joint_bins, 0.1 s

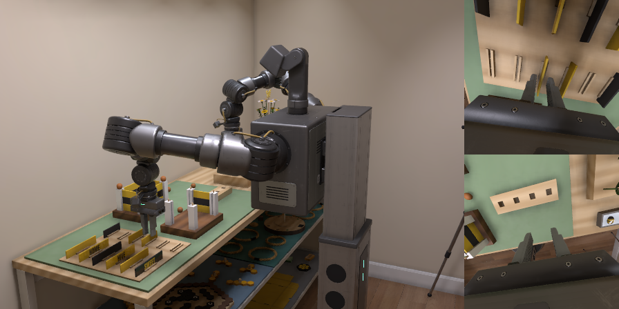R joints 127 46 -123 120 -73 18 -20, 455 -335 190, 0 0 -100, -1 -100 0, 37. L joints 102 24 -118 105 -65 5 79, 506 192 55, 0 0 -100, 100 0 0, 21. Torso joints 688. Base. Camera -464 1445 727, 44 -86 -25, -89 -45 -2

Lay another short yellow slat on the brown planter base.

128 128 128 128 128 128 128 87 127 128 128 127 128 127 128 48 128 128 128 128
